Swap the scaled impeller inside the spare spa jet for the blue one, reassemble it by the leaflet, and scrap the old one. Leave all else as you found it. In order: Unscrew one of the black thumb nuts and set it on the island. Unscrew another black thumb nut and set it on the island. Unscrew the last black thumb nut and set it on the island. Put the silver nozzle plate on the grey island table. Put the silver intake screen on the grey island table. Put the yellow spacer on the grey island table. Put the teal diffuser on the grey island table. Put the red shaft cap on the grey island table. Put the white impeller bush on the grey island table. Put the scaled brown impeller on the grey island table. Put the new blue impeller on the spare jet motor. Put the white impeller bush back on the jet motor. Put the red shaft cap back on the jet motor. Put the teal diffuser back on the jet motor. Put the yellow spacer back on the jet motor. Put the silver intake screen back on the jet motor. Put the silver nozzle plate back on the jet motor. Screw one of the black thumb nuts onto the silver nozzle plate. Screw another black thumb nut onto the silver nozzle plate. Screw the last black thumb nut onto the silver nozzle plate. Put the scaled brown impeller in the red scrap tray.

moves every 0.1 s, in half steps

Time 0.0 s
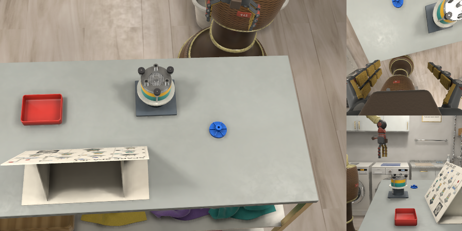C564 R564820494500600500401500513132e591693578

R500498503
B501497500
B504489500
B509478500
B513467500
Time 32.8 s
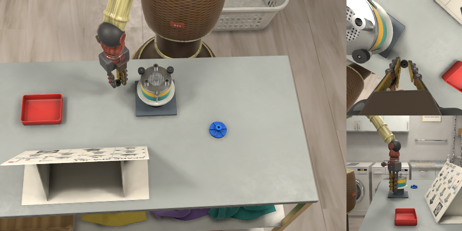C564 R468864458501600501420501441022e499720525

R495572506499580502500
R500556503499578502500
R504536501499564502500
R503520503499546502500
R502506501500524500500
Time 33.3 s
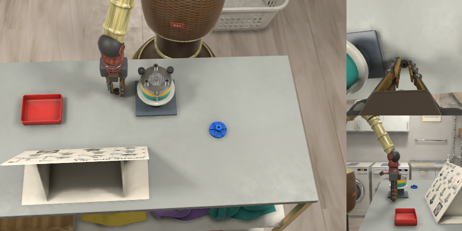C564 R467878459500600500400500500022e496727520

R502500501500508500500
hold
hold
hold
hold
R504496501
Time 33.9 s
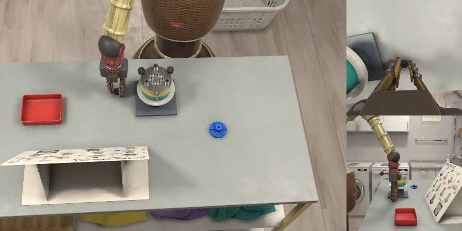C564 R467879459500600500400500504022e496728520

hold
R504496501
hold
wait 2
R500494503500500500513
hold
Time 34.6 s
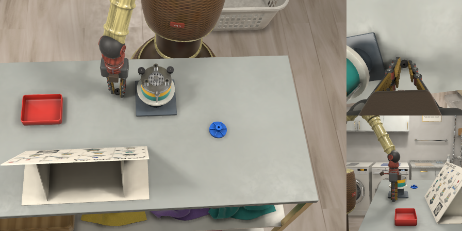C564 R467878459500600500400500504022e496728520

R502494501
R502496501500502500500
R502496501
R502494501
R502482501
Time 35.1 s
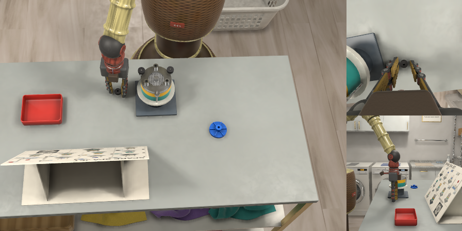C564 R467878459500600500400500504036e496727520

R500468503
R502446504500504500500
R503426503500510500500
R502408501500514500500
R502400501500514500500
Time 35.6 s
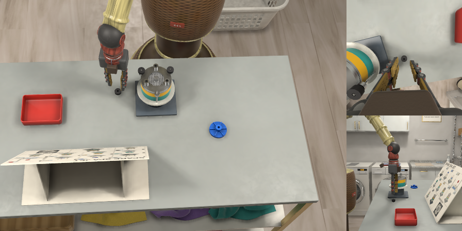C564 R467862459500600500401500511036e500718527

R506396502500514500500
R516398503501514498500
R537408503503514500500
R563424504503514500500
R584446507500514500500
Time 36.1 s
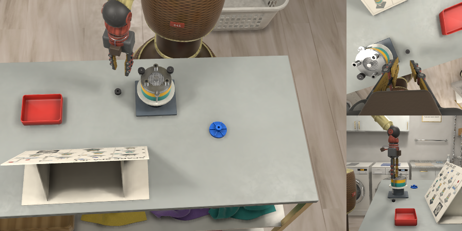C564 R475838459500600500403500524036e508706538

R597464508500514500500
R603482510501514498500
R601492509501514498500
R594500508501514498500
R586504508500514497500
